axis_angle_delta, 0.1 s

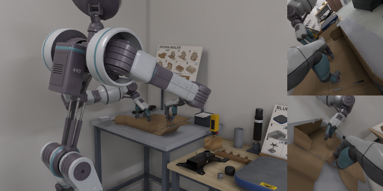R 778 159 60, 4 18 -98, -3 98 18, 0, tips 22 47 153, 31 65 155, 7 65 154. L 686 324 30, 10 0 -100, -10 99 -1, 38, tips 22 -18 143, 22 -99 145, 8 -55 93. Base. Camera -731 -1121 637, 69 70 -21, 71 -70 0

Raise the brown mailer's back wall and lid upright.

right position: -2.8 -1.1 -0.6; rotation: 0.31 0.32 -0.89 1.1; thumb: 0.2 2.4 -1.0; index: -0.3 -1.8 -0.8; middle: 0.0 -0.6 -0.3
left position: -2.1 -0.9 -0.8; rotation: -0.01 0.82 -0.58 0.9; gripper: 3.9; thumb: 0.0 0.0 0.0; index: 0.0 0.1 0.0; middle: 0.0 0.0 0.0
base: 0.0 0.0 0.0
